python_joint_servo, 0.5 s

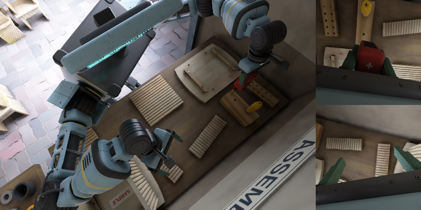R joints 148 60 -82 121 -91 92 -119, 503 -266 295, 53 3 -85, 2 -100 -3, 110. L joints 145 23 -92 65 103 -91 10, 653 146 273, 19 -13 -97, -55 -83 0, 42. Torso joints 307. Base. Camera 497 -289 880, -20 27 -94, 89 44 -6
right.servo_j([2.585, 1.049, -1.430, 2.116, -1.592, 1.600, -2.078])
right.gripper.move(0.110)
left.servo_j([2.528, 0.403, -1.611, 1.130, 1.803, -1.583, 0.166])
left.gripper.move(0.042)
torso.move(0.307)
base.move(0.000, 0.000, 0.000)

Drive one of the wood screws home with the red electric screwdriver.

right.servo_j([2.583, 1.050, -1.431, 2.118, -1.594, 1.599, -2.077])
left.servo_j([2.544, 0.673, -1.551, 1.679, 1.871, -1.571, 0.129])
left.gripper.move(0.032)
torso.move(0.308)
